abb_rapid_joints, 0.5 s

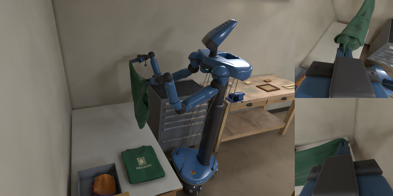R joints 34 50 108 28 -88 -16, 669 -492 580, 95 -8 -31, -6 -100 8, 2. L joints 5 56 105 55 -110 -36, 643 92 580, 46 -73 -50, -89 -38 -27, 7. Torso joints 732. Base. Camera 1012 1442 1206, -23 -85 -48, -97 25 3
T_ROB_R: MoveAbsJ [34.4,49.9,107.5,28.1,-88.2,-15.6], vmax, fine, tool0;
T_ROB_R: g_MoveTo 2.3;
T_ROB_L: MoveAbsJ [4.9,56.1,104.7,54.7,-110.1,-36.0], vmax, fine, tool0;
T_ROB_L: g_MoveTo 6.6;
Set_torso [732.3];
Set_base [0.0,0.0,0.0];

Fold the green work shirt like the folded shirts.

T_ROB_R: MoveAbsJ [34.4,49.2,107.7,28.0,-87.7,-15.8], vmax, fine, tool0;
T_ROB_R: g_MoveTo 3.3;
T_ROB_L: MoveAbsJ [5.0,55.5,105.0,54.7,-109.8,-36.3], vmax, fine, tool0;
T_ROB_L: g_MoveTo 3.9;
Set_torso [737.6];
Set_base [-0.1,0.0,0.0];
